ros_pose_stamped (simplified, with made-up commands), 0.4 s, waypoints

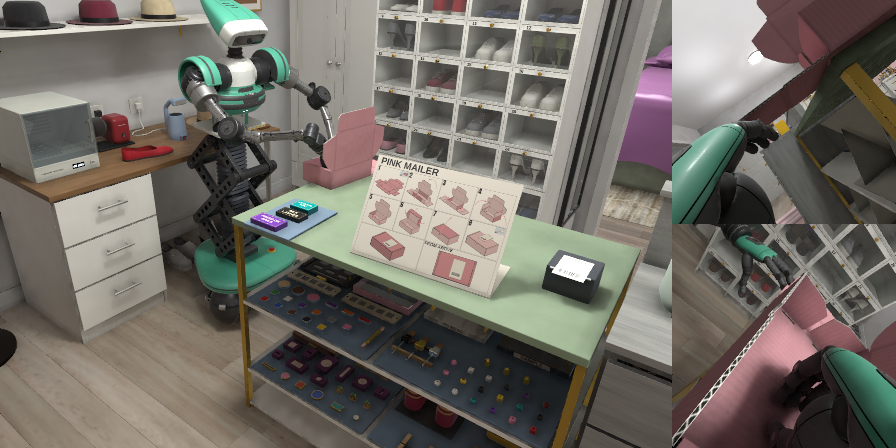R 615 -42 867, 14 2 -99, 3 100 3, 19, tips 13 31 122, 20 63 124, 4 68 125, -13 68 122, -27 70 109. L 540 261 753, 77 -23 -60, -57 19 -80, 96, tips 15 23 117, 21 -116 118, 4 -117 119, -13 -117 116, -28 -112 97. Base. Camera 1798 -1555 1594, -55 71 -44, 79 62 3
right_pose: {position: {x: 0.6148, y: -0.0423, z: 0.8666}, orientation: {x: 0.017, y: 0.997, z: 0.012, w: 0.072}}
right_gripper: {position: 0.0193}
right_thumb: {thumb_x: 0.0134, thumb_y: 0.0313, thumb_z: 0.1225}
right_index: {index_x: 0.0202, index_y: 0.0634, index_z: 0.1237}
right_middle: {middle_x: 0.0039, middle_y: 0.0677, middle_z: 0.1251}
right_ring: {ring_x: -0.0129, ring_y: 0.0685, ring_z: 0.1217}
right_little: {little_x: -0.0274, little_y: 0.0704, little_z: 0.1095}
left_pose: {position: {x: 0.5396, y: 0.2608, z: 0.7535}, orientation: {x: -0.525, y: 0.724, z: -0.357, w: 0.270}}
left_gripper: {position: 0.0960}
left_thumb: {thumb_x: 0.0149, thumb_y: 0.0225, thumb_z: 0.1170}
left_index: {index_x: 0.0212, index_y: -0.1164, index_z: 0.1178}
left_middle: {middle_x: 0.0042, middle_y: -0.1167, middle_z: 0.1193}
left_ring: {ring_x: -0.0127, ring_y: -0.1171, ring_z: 0.1156}
left_little: {little_x: -0.0278, little_y: -0.1122, little_z: 0.0965}
base: {forward: 0.0000, left: 0.0000, turn_left: 0.000}

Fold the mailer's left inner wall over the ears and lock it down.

right_pose: {position: {x: 0.6126, y: -0.0464, z: 0.8504}, orientation: {x: 0.016, y: 0.998, z: 0.004, w: 0.064}}
right_gripper: {position: 0.0260}
right_thumb: {thumb_x: 0.0148, thumb_y: 0.0274, thumb_z: 0.1239}
right_index: {index_x: 0.0209, index_y: 0.0674, index_z: 0.1249}
right_middle: {middle_x: 0.0040, middle_y: 0.0677, middle_z: 0.1246}
right_little: {little_x: -0.0275, little_y: 0.0705, little_z: 0.1095}
left_pose: {position: {x: 0.5693, y: 0.2594, z: 0.7990}, orientation: {x: -0.514, y: 0.741, z: -0.350, w: 0.253}}
left_thumb: {thumb_x: 0.0149, thumb_y: 0.0227, thumb_z: 0.1169}
left_index: {index_x: 0.0212, index_y: -0.1167, index_z: 0.1175}
left_middle: {middle_x: 0.0042, middle_y: -0.1174, middle_z: 0.1193}
left_ring: {ring_x: -0.0127, ring_y: -0.1175, ring_z: 0.1157}
left_little: {little_x: -0.0276, little_y: -0.1137, little_z: 0.0960}
base: {forward: -0.0001, left: 0.0000, turn_left: -0.001}
